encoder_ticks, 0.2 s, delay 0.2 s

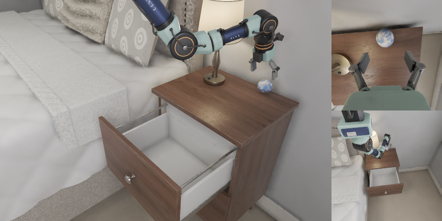R joints 27 30 76 8 -88 -24, 530 -237 845, 33 -2 -94, -5 -100 0, 88. Torso joints 267. Base. Camera -398 -702 1309, 53 63 -56, 76 -65 0
2358,2384,2913,2137,1051,1779,88,267,0,0,2048

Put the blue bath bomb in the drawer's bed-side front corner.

2352,2417,2832,2150,1097,1750,88,267,0,0,2048
